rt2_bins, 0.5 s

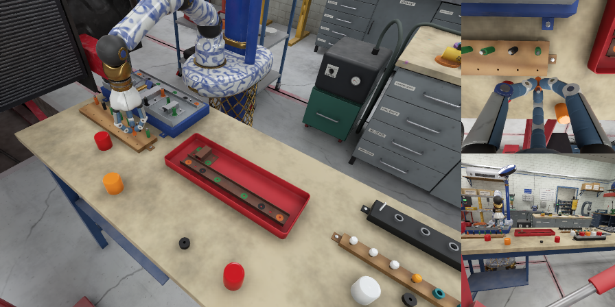R 640 164 52, 0 -1 -100, 49 87 0, 7, tips 0 -10 146, 9 6 146, -11 7 146. Base. Camera 993 786 611, -58 -39 -71, -60 80 5

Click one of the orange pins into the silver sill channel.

0 52 133 158 127 128 126 255 128 131 126 125 125 126 131 126 125 128 128 128
